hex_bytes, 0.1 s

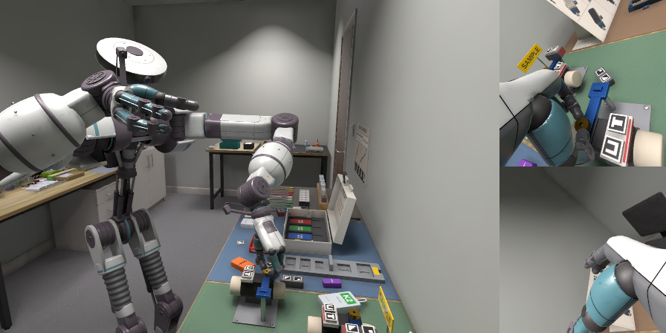R -136 32 605, 97 18 -15, -18 13 -98, 119, tips 21 -14 152, 30 130 154, 6 130 155. L 60 524 850, 1 100 1, -53 0 85, 9, tips 25 -37 133, 26 -76 135, 9 -55 79. Base. Camera 626, 0 22 97, 100 0 0

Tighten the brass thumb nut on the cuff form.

8008008008008008000008008008008008008008008008008037FC8067F68009B1FFF800800800800800800800800800800800800
